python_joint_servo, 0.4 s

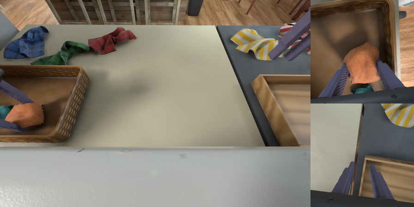R joints 124 65 -105 98 -70 102 -146, 427 -355 916, 0 7 -100, -1 -100 -7, 39. L joints 93 95 -82 133 97 -99 -52, 288 384 808, 0 1 -100, -100 0 0, 66. Torso joints 193. Base. Head 0 60. Camera 137 0 1145, 50 0 -87, 0 -100 0
right.servo_j([2.167, 1.143, -1.829, 1.716, -1.226, 1.780, -2.543])
right.gripper.move(0.039)
left.servo_j([1.624, 1.656, -1.424, 2.319, 1.698, -1.722, -0.901])
left.gripper.move(0.066)
torso.move(0.193)
base.move(0.000, 0.000, 0.000)
head.move(0.000, 1.046)

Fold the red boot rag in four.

left.servo_j([1.631, 1.651, -1.414, 2.316, 1.706, -1.730, -0.898])
left.gripper.move(0.084)
